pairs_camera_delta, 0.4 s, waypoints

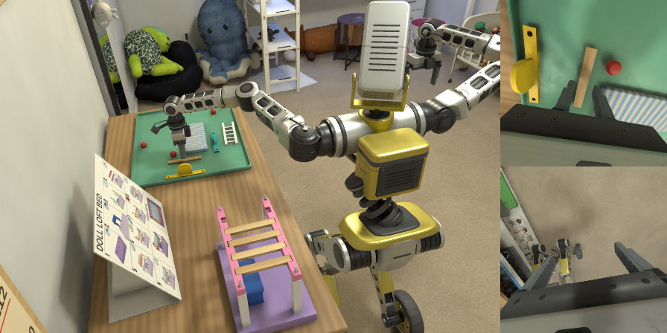R 642 -314 1498, 8 80 60, 97 -20 15, 110. L -265 -54 1559, 8 80 60, -17 -58 80, 34. Base. Camera 913, -8 -80 -60

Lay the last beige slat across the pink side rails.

L: position x=+2 y=+23 z=+15 rotation rx=+0.1 ry=-0.2 rz=+0.0 | base forward=+0 left=+0 turn_left=+0.0
